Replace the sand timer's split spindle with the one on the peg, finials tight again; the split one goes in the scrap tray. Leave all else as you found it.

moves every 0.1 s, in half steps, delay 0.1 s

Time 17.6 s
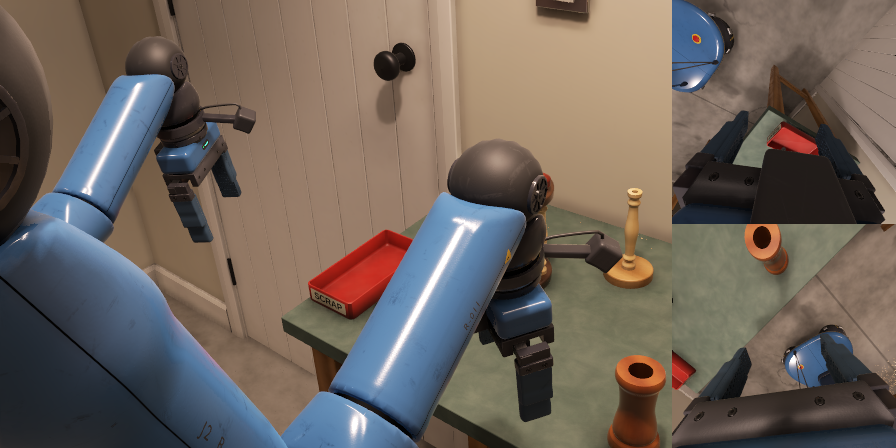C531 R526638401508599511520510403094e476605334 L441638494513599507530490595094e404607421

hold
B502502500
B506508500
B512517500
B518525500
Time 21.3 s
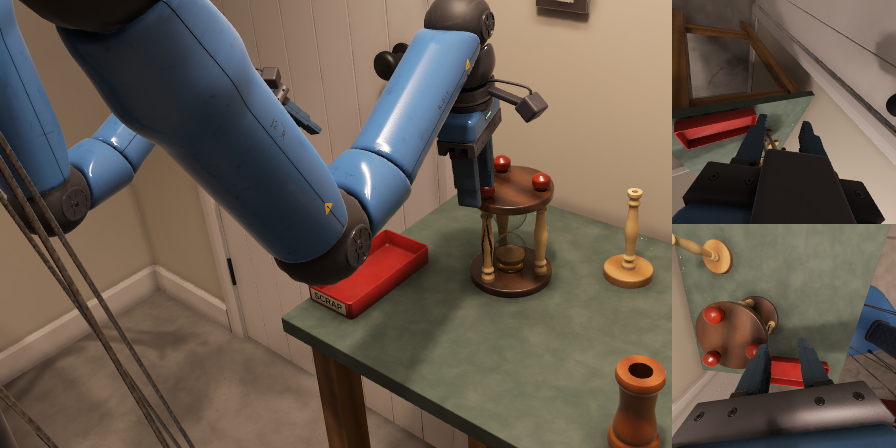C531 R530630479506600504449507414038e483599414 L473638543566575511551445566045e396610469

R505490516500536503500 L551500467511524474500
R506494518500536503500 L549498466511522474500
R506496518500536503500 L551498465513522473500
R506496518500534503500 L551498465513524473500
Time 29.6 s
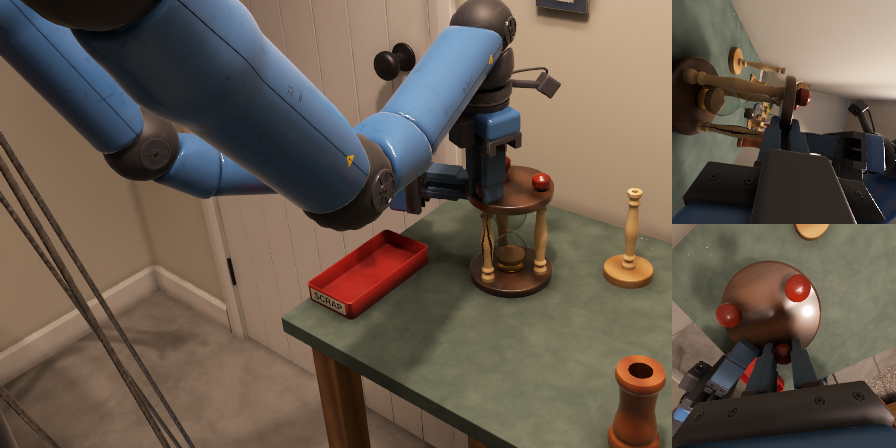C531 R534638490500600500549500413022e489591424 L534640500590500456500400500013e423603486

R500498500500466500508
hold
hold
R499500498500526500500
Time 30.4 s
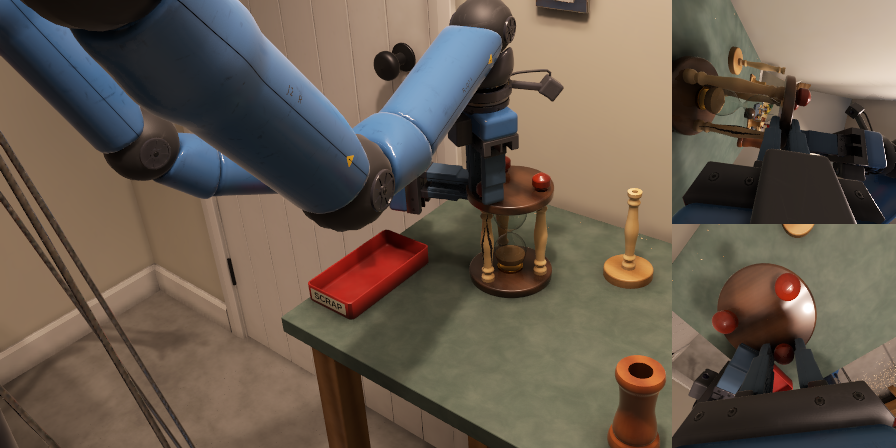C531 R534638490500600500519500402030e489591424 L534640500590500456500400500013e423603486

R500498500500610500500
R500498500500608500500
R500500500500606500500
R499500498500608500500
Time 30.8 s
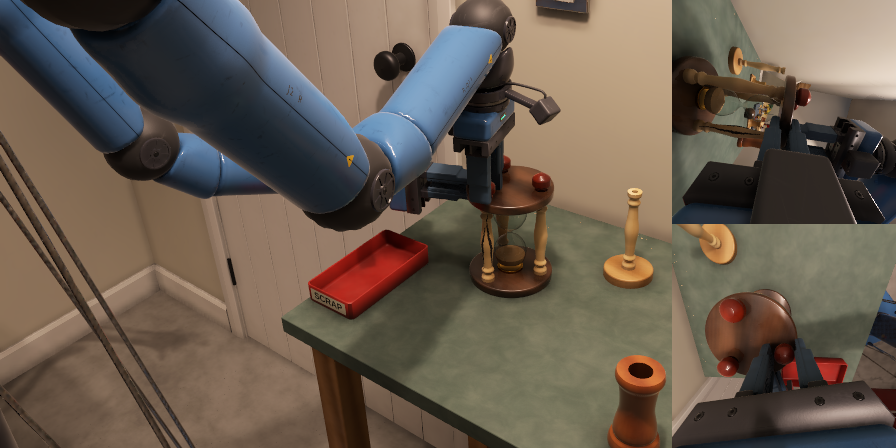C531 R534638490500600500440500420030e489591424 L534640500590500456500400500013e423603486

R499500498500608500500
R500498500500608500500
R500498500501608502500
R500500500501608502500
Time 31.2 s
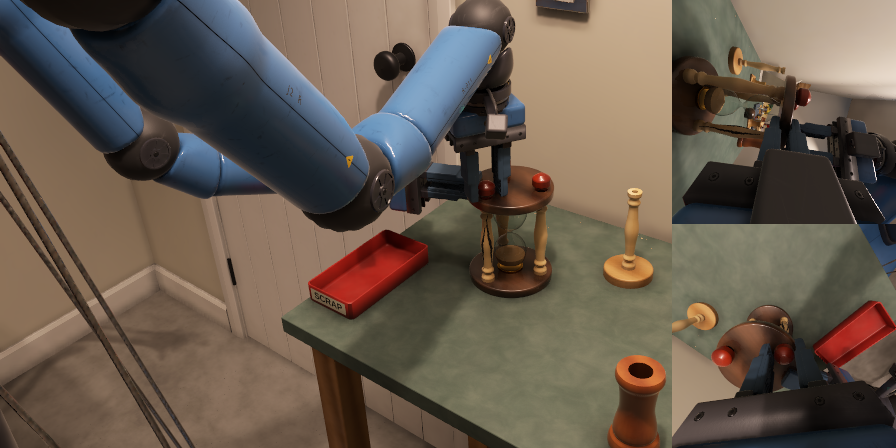C531 R534638490500600500400500491030e489591424 L534640500590500456500400500013e423603486

R500500500498608501500
R500498500498608501500
R499498498500608500500
R499500498500608500500
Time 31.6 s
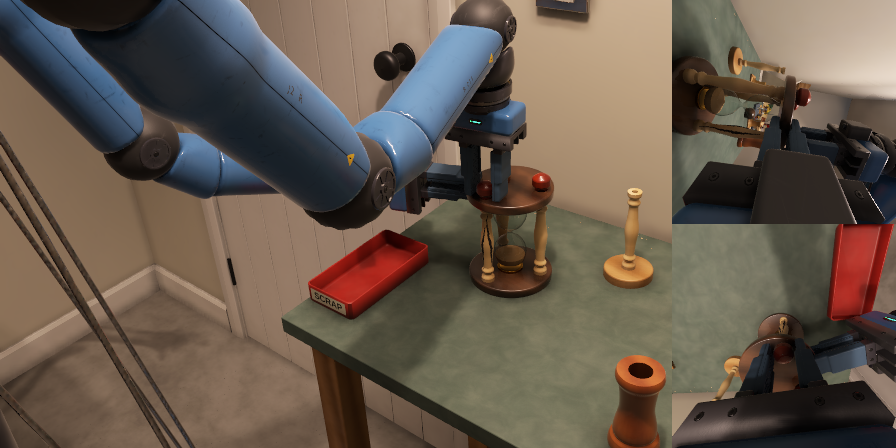C531 R534638490500600500426500567030e490591425 L534640500590500456500400500013e423603486

R499500498500608500500
R500500500500608500500
R500500500500608500500
R500498500500608500500
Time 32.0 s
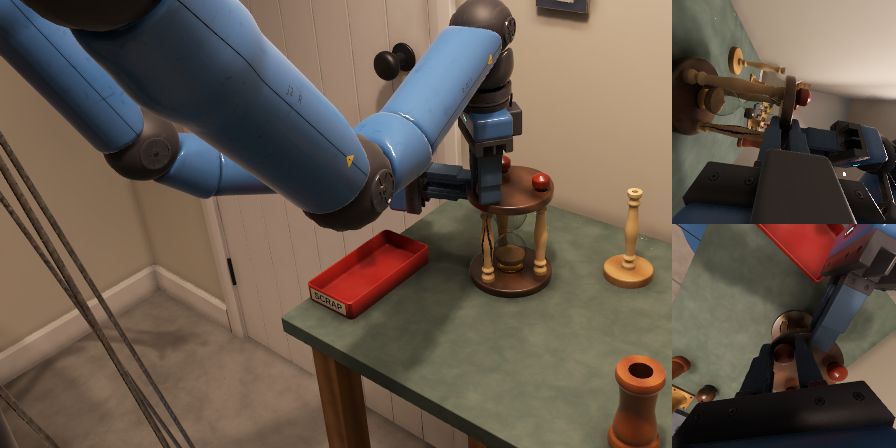C531 R534638490500600500500500600030e489591424 L534640500590500456500400500013e423603486

R500498500500608500500
R500500500500608500500
R499500498500608500500
R499500498500608500500
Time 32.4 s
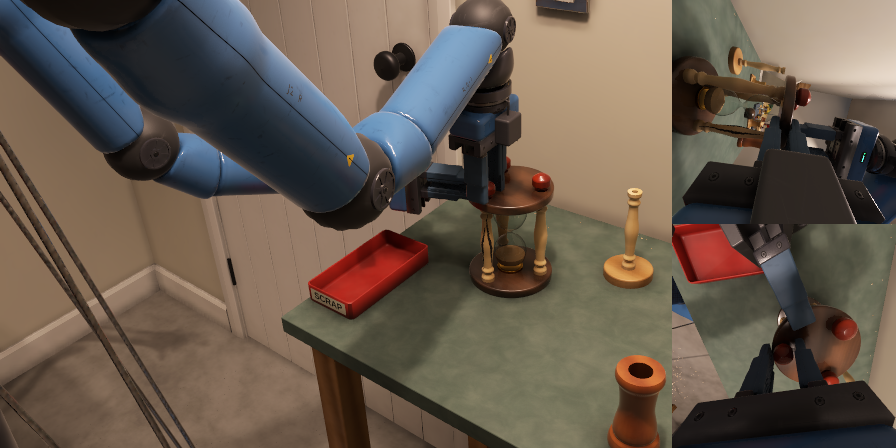C531 R534638490500600500574500567030e489591425 L534640500590500456500400500013e423603486

R500500500500608500500
R500498500500608500500
R500498500500608500500
R499500498500582500500
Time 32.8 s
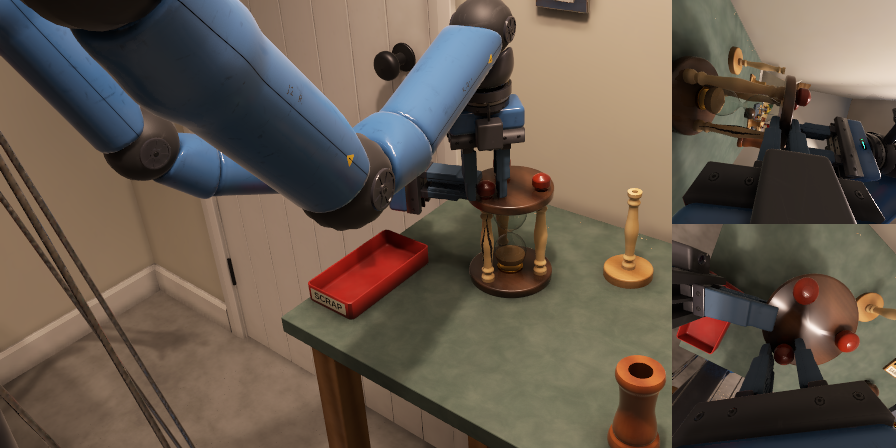C531 R534638490500600500600500490030e489591425 L534640500590500456500400500013e423603486

R499500498500538500500
hold
hold
R500498500500500500469
hold
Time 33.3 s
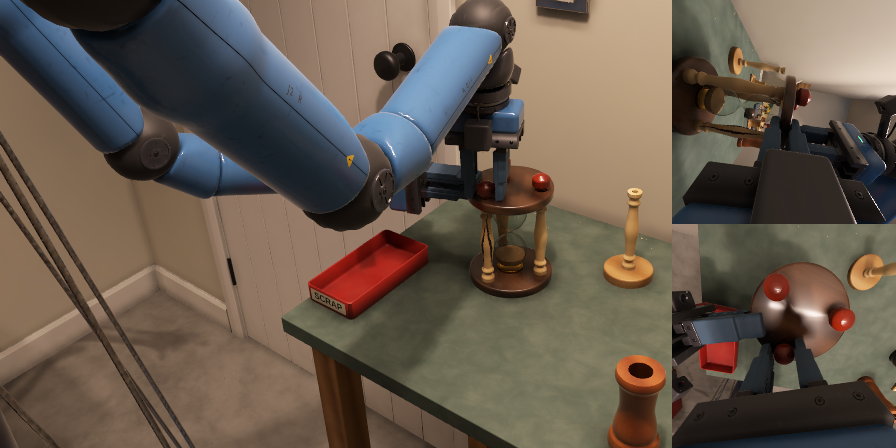C531 R534638490500600500593500464030e489591424 L534640500590500456500400500013e423603486

hold
R500500500
hold
hold
R500500500500474500500
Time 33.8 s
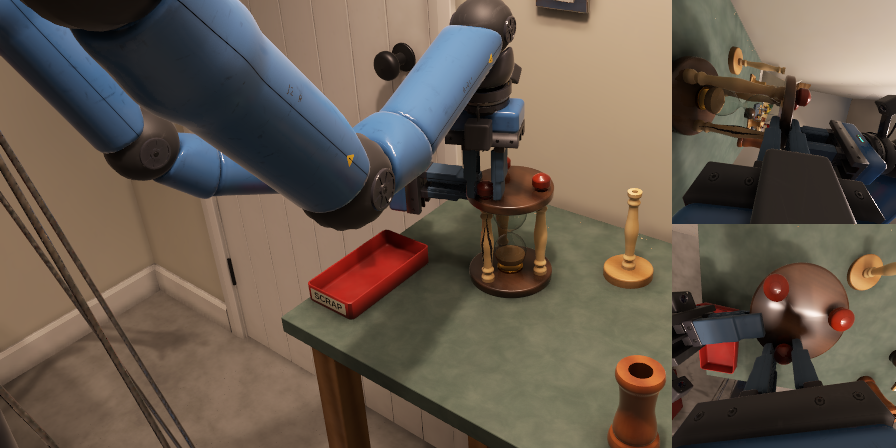C531 R534638490500600500593500463024e490591425 L534640500590500456500400500013e423603486

R500500500500430500500
R500500500502402499500
R500500500502394499500
R500500500500392500500
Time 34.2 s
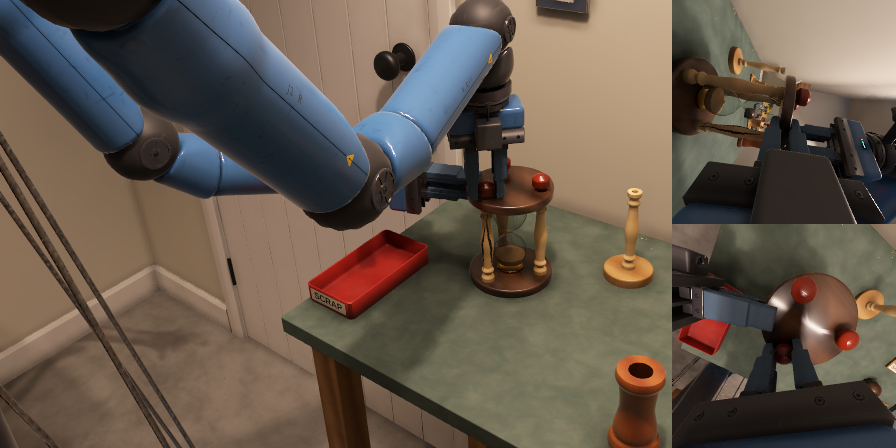C531 R534638490500600500600500508024e489591424 L534640500590500456500400500013e423603486

R500500500500392500500
R500500500500392500500
R500500500500392500500
R502500499500392500500
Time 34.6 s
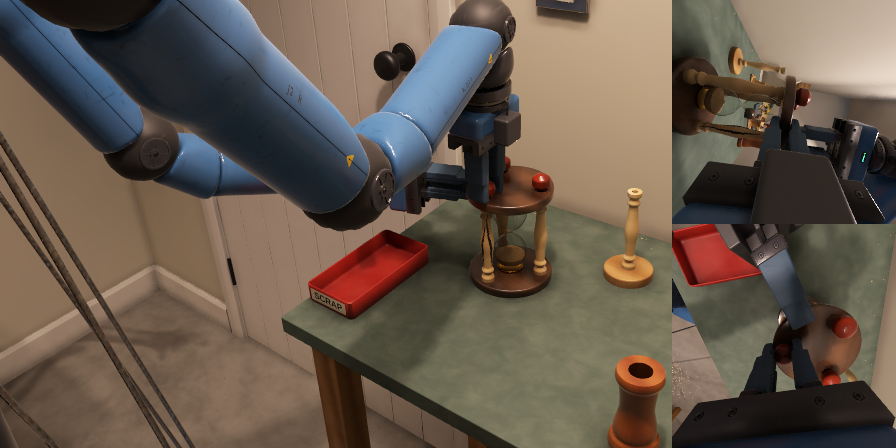C531 R534638490500600500561500579024e489591424 L534640500590500456500400500013e423603486

R500500500500392500500
R500500500502392499500
R500500500502392499500
R500500500500392500500
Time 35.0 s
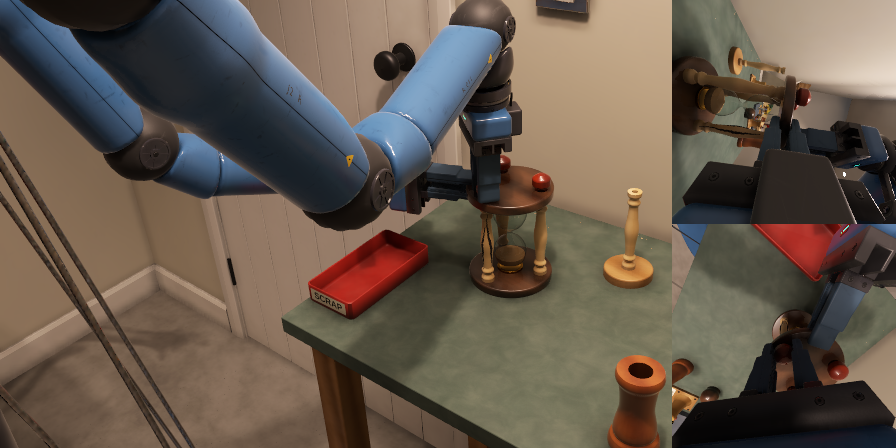C531 R534638490500600500483500598024e489591424 L534640500590500456500400500013e423603486

R500500500500392500500
R500500500500392500500
R500500500500392500500
R500500500500392500500
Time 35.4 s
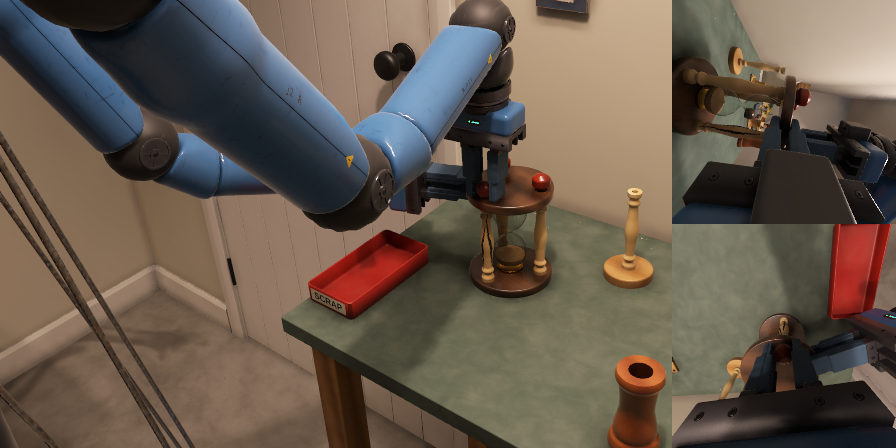C531 R534638490500600500415500553024e489591424 L534640500590500456500400500013e423603486

R500500500500392500500
R500500500500392500500
R500500500500392500500
R500500500500392500500
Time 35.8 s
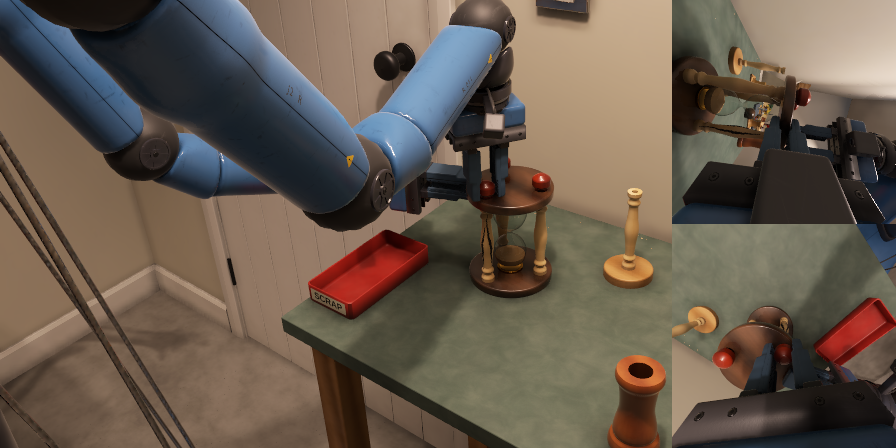C531 R534638490500600500404500474024e489591424 L534640500590500456500400500013e423603486

R500500500500392500500
R500500500500392500500
R500500500500392500500
R500500500500392500500
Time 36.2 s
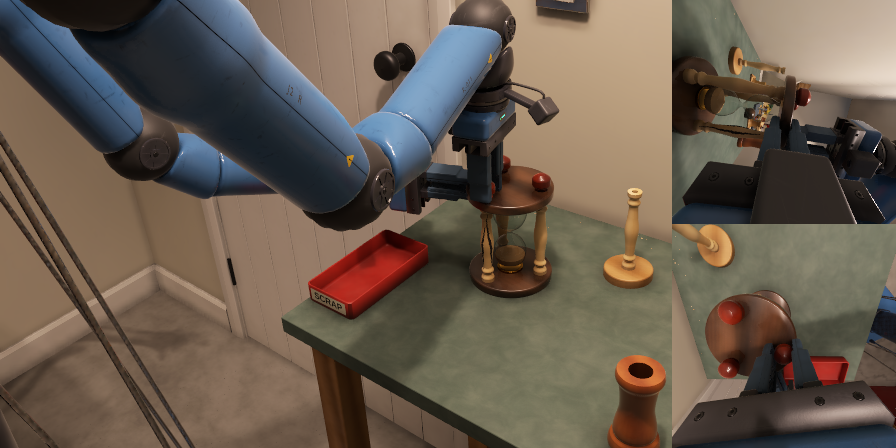C531 R534637490500600500454500411024e489591424 L534640500590500456500400500013e423603486

R500500500500392500500
R500500500500392500500
R500500500500392500500
R500500500500416500500
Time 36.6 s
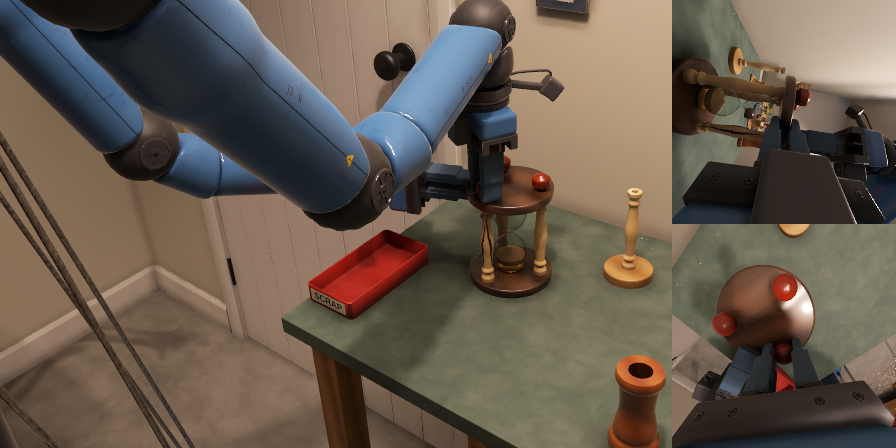C531 R534637490500600500535500406024e489591425 L534640500590500456500400500013e423603486

R500500500501460502500
hold
hold
R500500500500500500510
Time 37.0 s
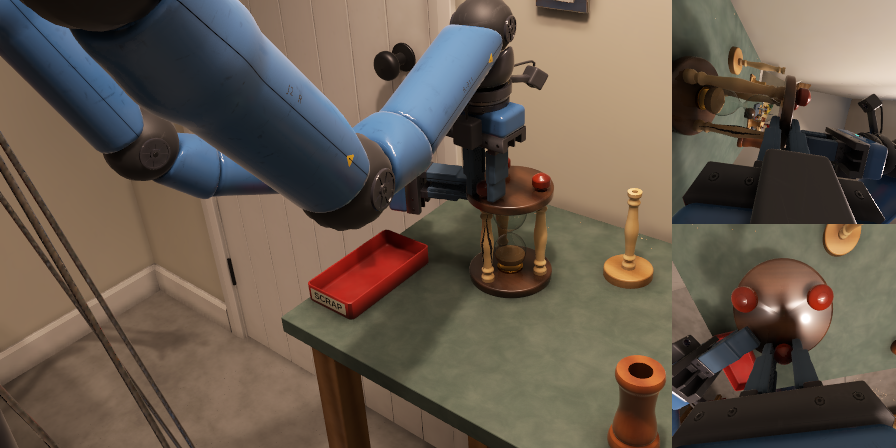C531 R534637490500600500568500426024e490591425 L534640500590500456500400500013e423603486

R500500500500500500507
hold
hold
R500500500500508500500
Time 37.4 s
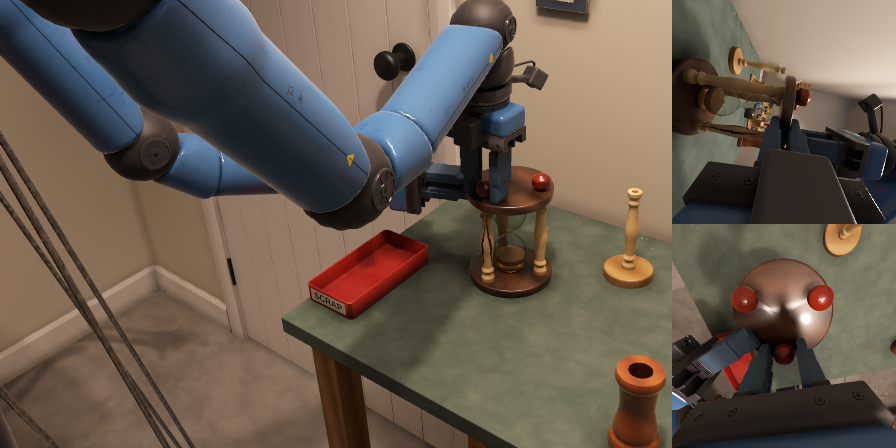C531 R534638490500600500568500427031e490591425 L534640500590500456500400500013e423603486

R500500500500546500500
R499498498500588500500
R499498498500604500500
R500500500500606500500
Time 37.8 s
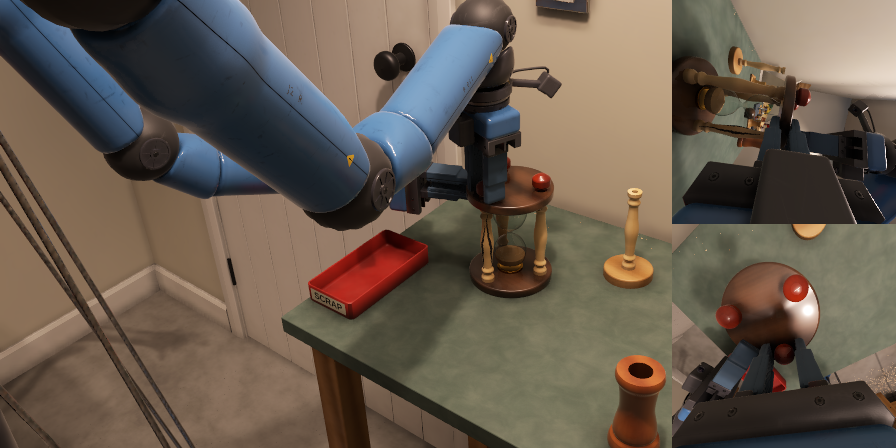C531 R534637490500600500529500404031e490591425 L534640500590500456500400500013e423603486

R500500500500608500500
R500500500500608500500
R500500500500608500500
R500498500500608500500
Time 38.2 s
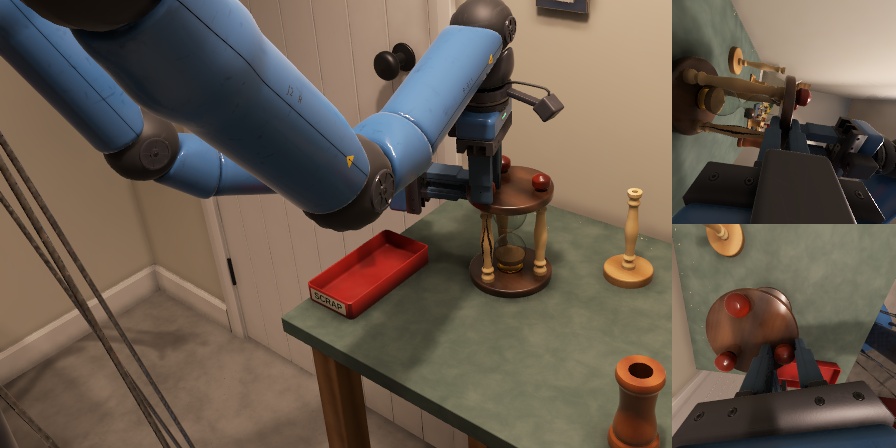C531 R534638490500600501449500414031e489591424 L534640500590500456500400500013e423603486

R500498500500608500500
R500500500498608501500
R499500498498608501500
R499498498500608500500
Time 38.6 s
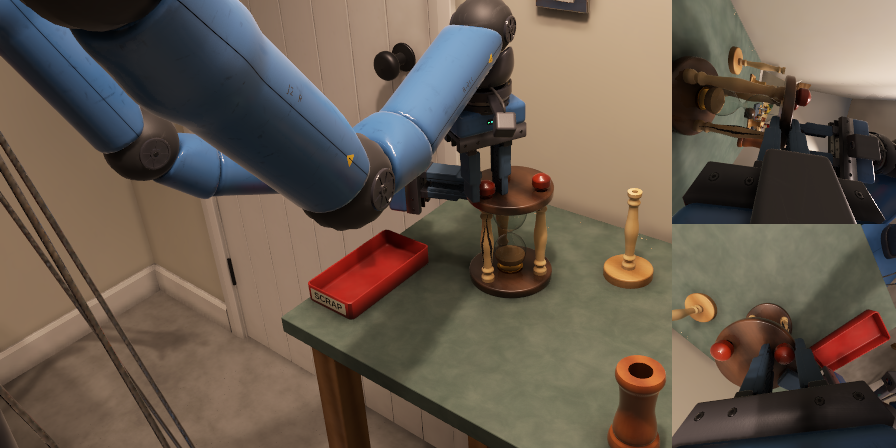C531 R534638490500600500402500480031e490591425 L534640500590500456500400500013e423603486

R500500500500608500500
R500500500500608500500
R500500500500608500500
R500500500500608500500
